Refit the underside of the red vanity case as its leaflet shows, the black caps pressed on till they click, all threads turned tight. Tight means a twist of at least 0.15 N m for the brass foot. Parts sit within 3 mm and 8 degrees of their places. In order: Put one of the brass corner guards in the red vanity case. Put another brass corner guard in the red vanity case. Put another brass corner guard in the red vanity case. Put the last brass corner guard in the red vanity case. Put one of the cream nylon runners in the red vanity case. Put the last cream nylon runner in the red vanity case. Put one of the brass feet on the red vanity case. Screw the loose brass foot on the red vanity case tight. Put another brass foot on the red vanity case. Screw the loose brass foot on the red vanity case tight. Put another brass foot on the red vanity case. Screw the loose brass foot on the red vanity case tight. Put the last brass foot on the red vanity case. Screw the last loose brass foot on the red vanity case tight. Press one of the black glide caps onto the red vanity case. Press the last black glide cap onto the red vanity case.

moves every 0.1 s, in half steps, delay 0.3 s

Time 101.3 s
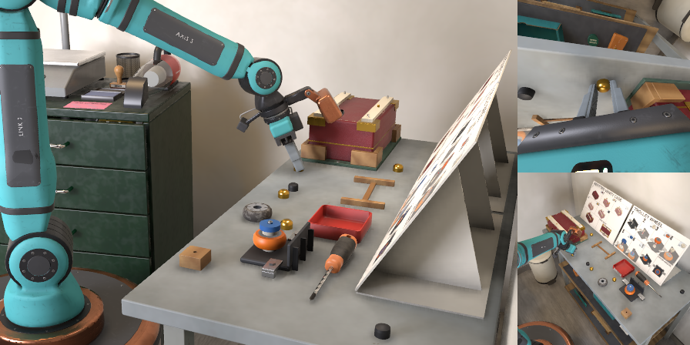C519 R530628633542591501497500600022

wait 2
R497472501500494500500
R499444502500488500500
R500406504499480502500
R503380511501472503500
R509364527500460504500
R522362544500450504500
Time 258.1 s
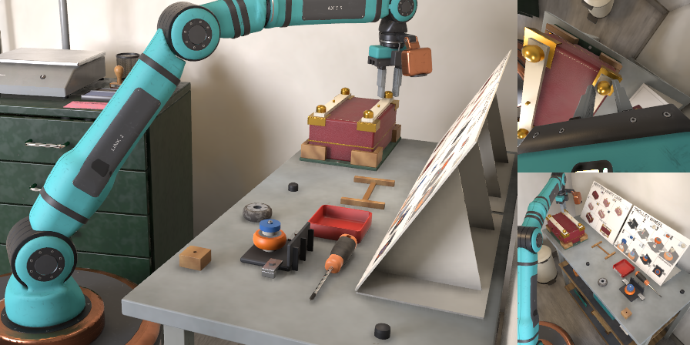C519 R589599696500600500580500561032

R498498499500360500500
R498496499500358500500
R497496501502358501500
R497496501502358501500
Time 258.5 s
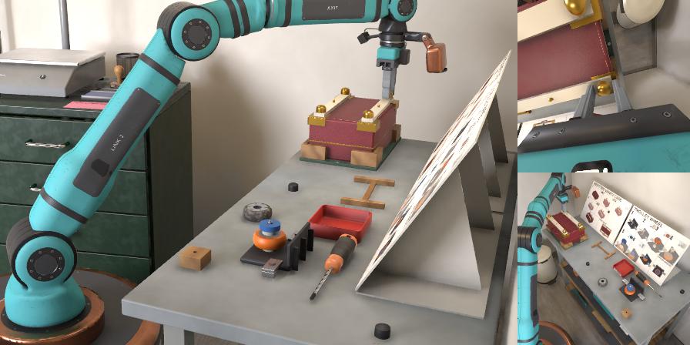C519 R589599696500600499513501599032

R497498501502358501500
R497496498503358499500
R497496498501358498500
R497496498500360500500
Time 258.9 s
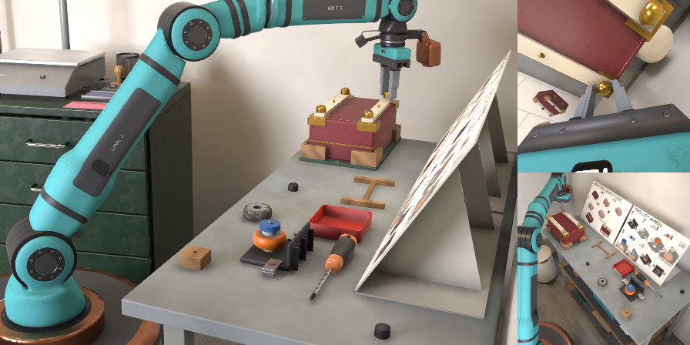C519 R589599696499600499438500579032

R497496501500360500500
R499498502500360500500
R497498501502358501500
R497496501500358500500
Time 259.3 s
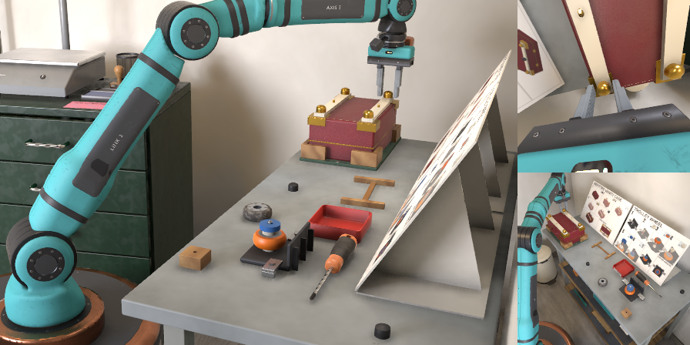C519 R589599696500600499402500522032

R497496501499358502500
R497496501499358502500
R498498499499358502500
R498498499500358500500
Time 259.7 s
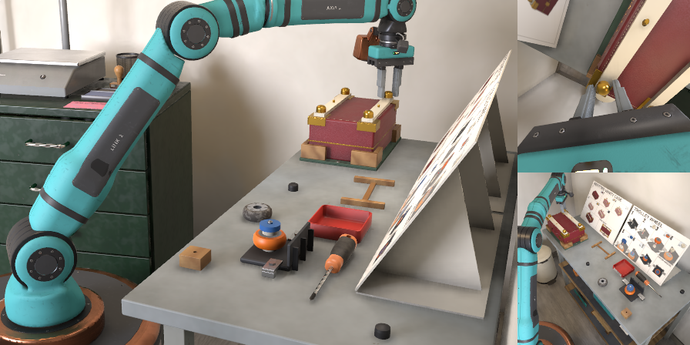C519 R589599696500600500416500446032

R498496499500382500500
R497496501500424500500
hold
hold
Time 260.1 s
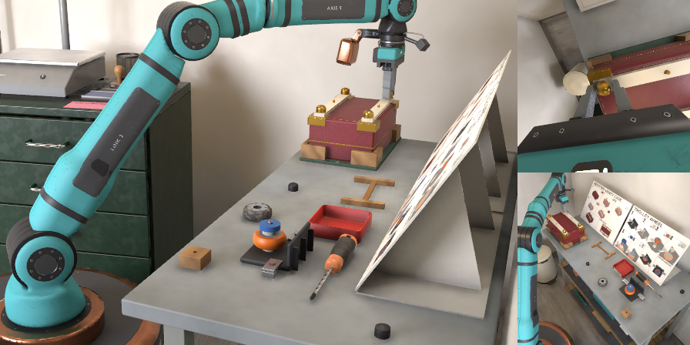C519 R589599696500600500478500402032

hold
hold
R496496500500502500468
hold
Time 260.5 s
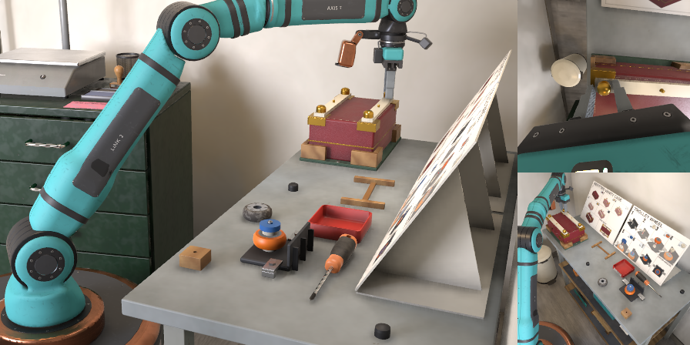C519 R589599696500600500494500400032

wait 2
R497496501500502500500
R497496501500514500500
R497496501500534500500
R497496501500570500500
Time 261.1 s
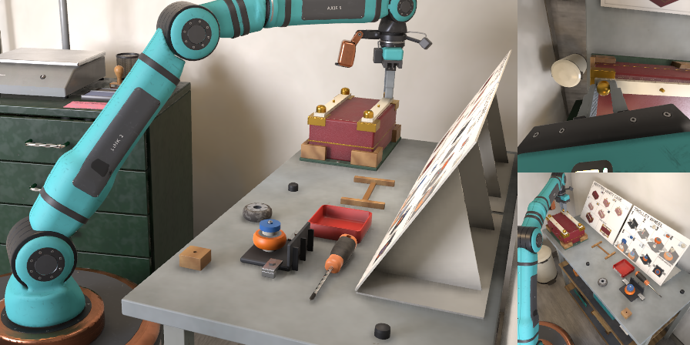C519 R589599696500600500493500400023

R497496501500604500500
R498496499500628500500
R498496499500638500500
R498496499500640500500
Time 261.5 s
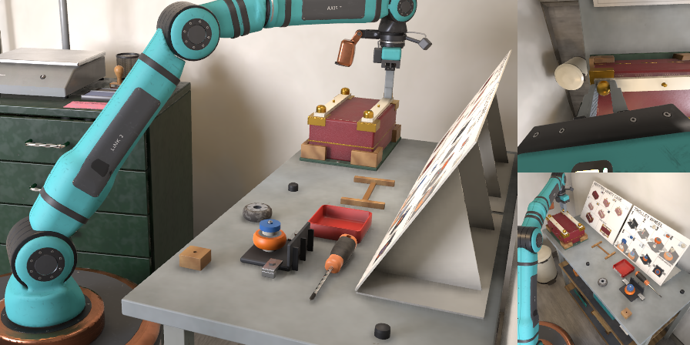C519 R589599696500600500462500407023

R497496501498642499500
R497496501498642499500
R497496501498642499500
R497496501501642498500
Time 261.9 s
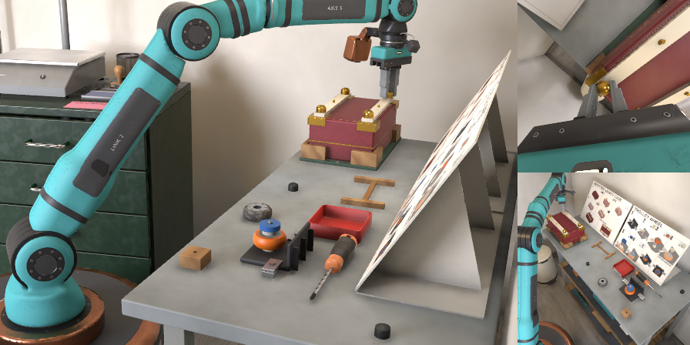C519 R589599696499600500413500451023

R497496501501640498500
R497496501499640497500
R496496500498642499500
R496496500498642499500
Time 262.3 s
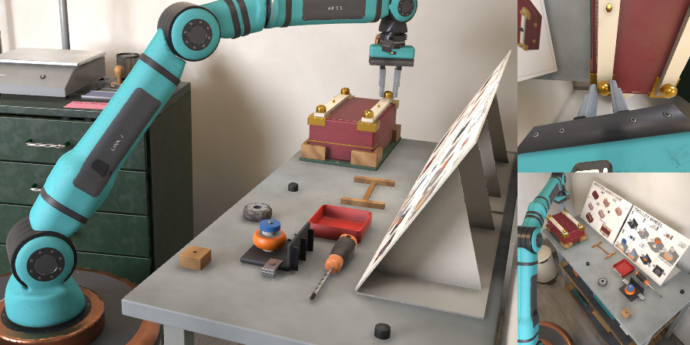C519 R589599696499600500407499537023

R497496501498642499500
R498496499498642499500
R498496499498642499500
R498496499498642499500
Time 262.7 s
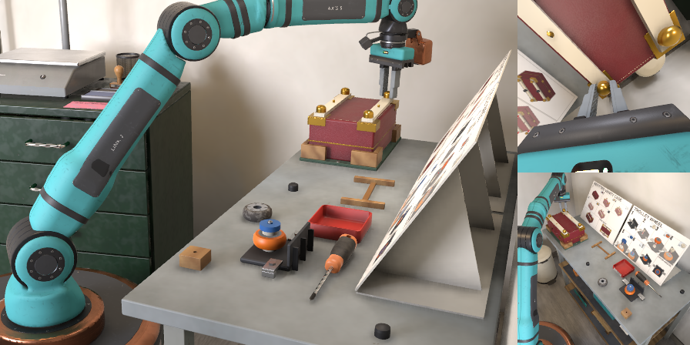C519 R589599696499600500461500592023

R497496501498640499500
R497496501498640499500
R497496501498642499500
R497496501497642501500
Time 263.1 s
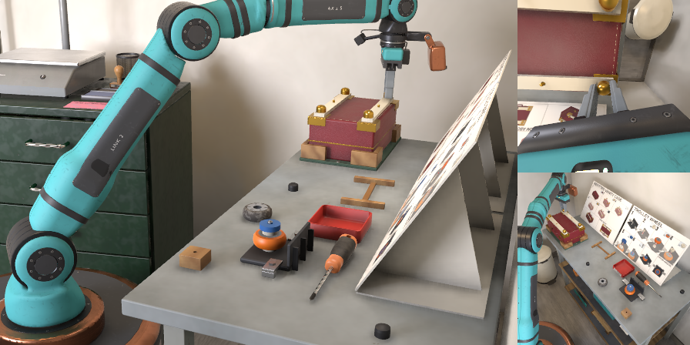C519 R589599696500600501529500596023

R496496500497642501500
R496496500499642502500
R497496501500642500500
R497496501500642500500
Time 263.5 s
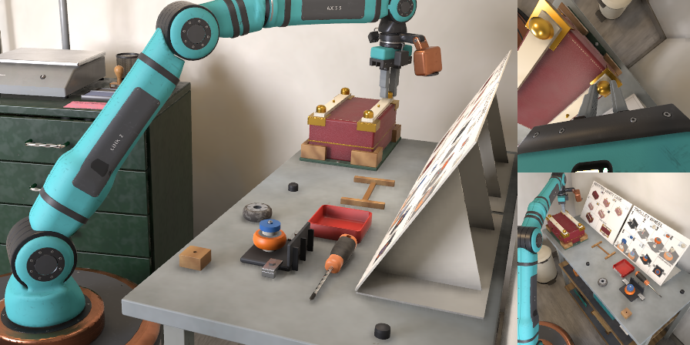C519 R589599696500600500593500538023

R497496501500634500500
R497496501500598500500
hold
hold
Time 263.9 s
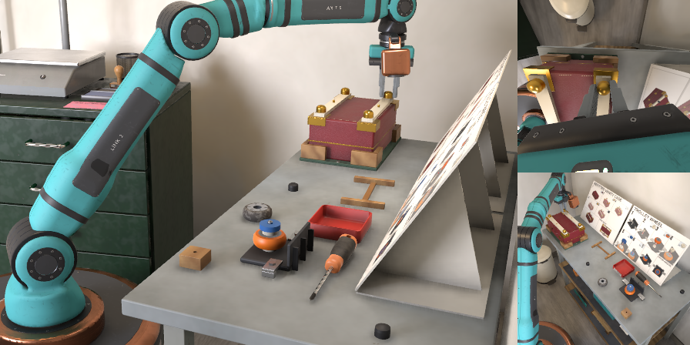C519 R589599696500600500592500461023

hold
hold
hold
R497494501500500500510
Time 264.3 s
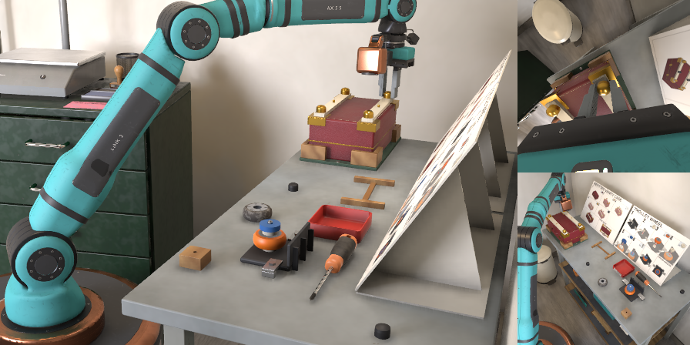C519 R589599696500600500580500441023

R497494501500500500509
hold
R497498498
R497498498500492500500
R497498498500478500500
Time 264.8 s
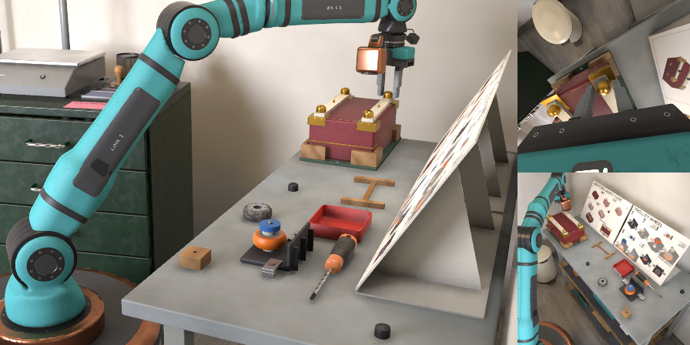C519 R589599696500600500580500440032

R497498501500448500500
R497498501500412500500
R497498501500382500500
R497496501500366500500
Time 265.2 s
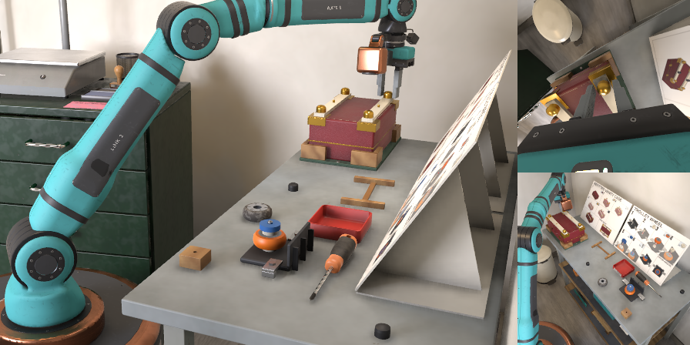C519 R589599696500600500586500449032

R498496499500360500500
R498496499500358500500
R496498500500358500500
R496496500500358500500
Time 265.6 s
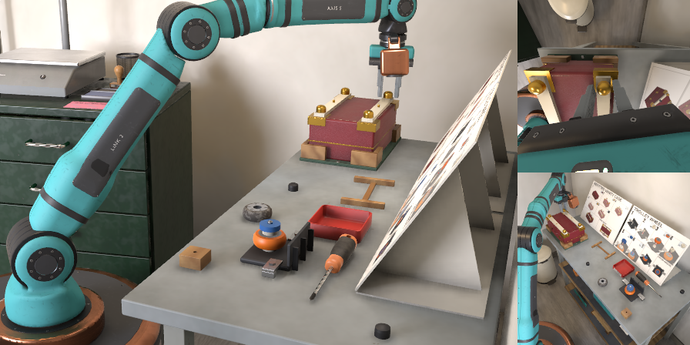C519 R589599696500600500600500506032

R496496500501360498500
R497496501501360498500
R498496499502360501500
R497496501500358500500
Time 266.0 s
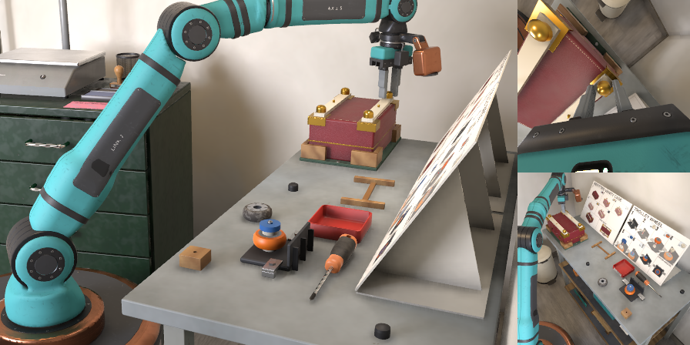C519 R589599696499600499566501575032

R498498499500358500500
R497498501500358500500
R496496500502358501500
R497496501502358501500
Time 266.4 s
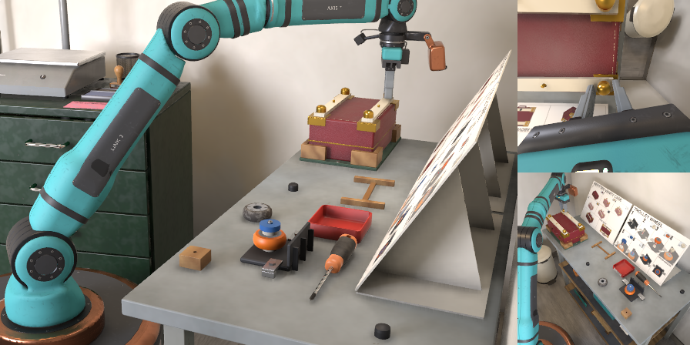C519 R589599696500600499493501600032

R498496499502358501500
R498496499502358501500
R498496499500360500500
R497498501500360500500
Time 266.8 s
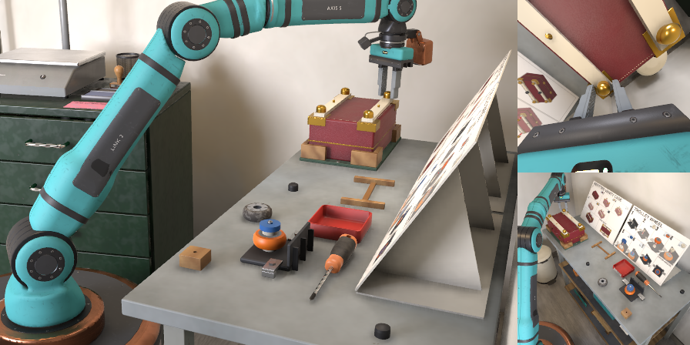C519 R589599696500600499424500565032

R497496501500360500500
R497496501502358501500
R498496499502358501500
R498498499500358500500
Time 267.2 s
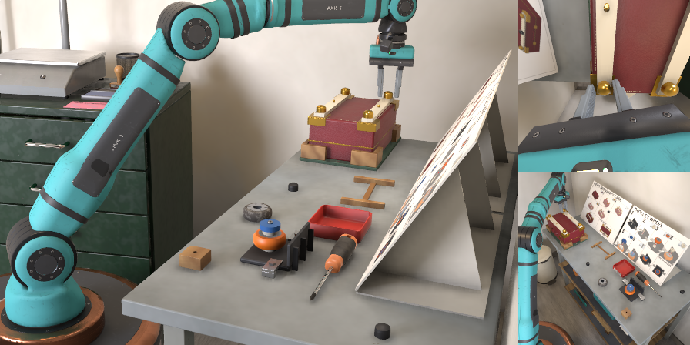C519 R589599696500600500402500482032

R496498500500358500500
R496496500500358500500
R497496501499382502500
R498496499500424500500
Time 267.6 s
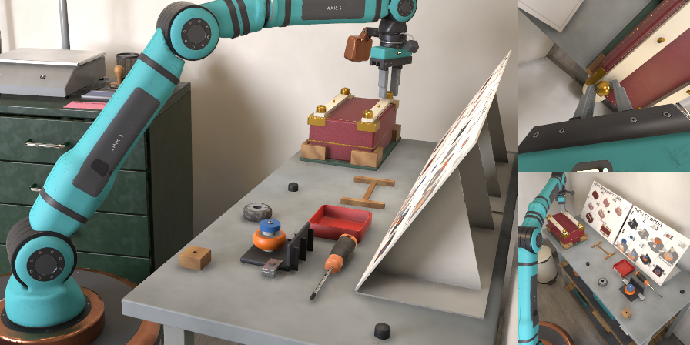C519 R589599696500600500436500423032

hold
hold
hold
hold
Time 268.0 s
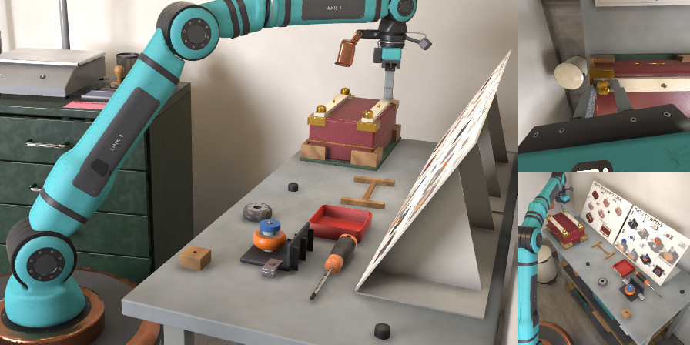C519 R589599696500600500492500400032

R497498501498500499468
hold
hold
hold
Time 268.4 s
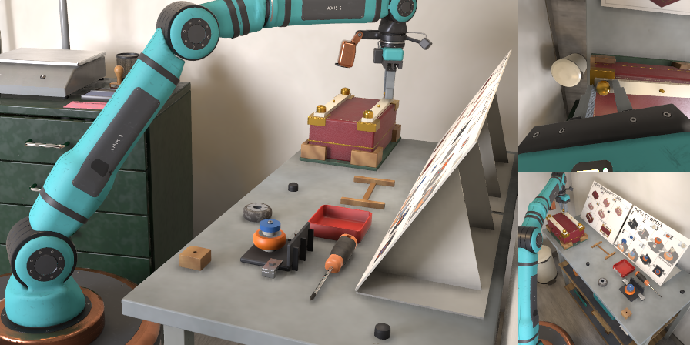C519 R589599696500600500494500400023

R497496501500504500500
R497496501500516500500
R497496501500536500500
R497496501500570500500
R497496501500604500500
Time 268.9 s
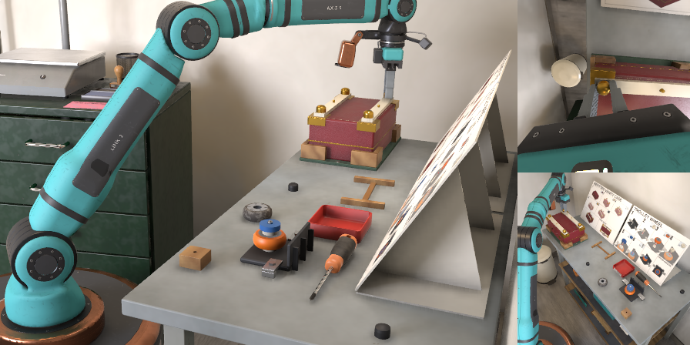C519 R589599696500600500491500400022

R497496501500628500500
R497496501500638500500
R497496501500640500500
R497496501500640500500
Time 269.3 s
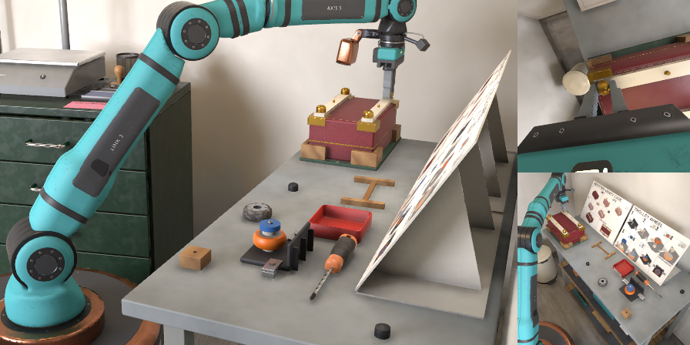C519 R589599696500600500446500416022

R497496501500640500500
R497496501500642500500
R497496501500642500500
R497496501500642500500
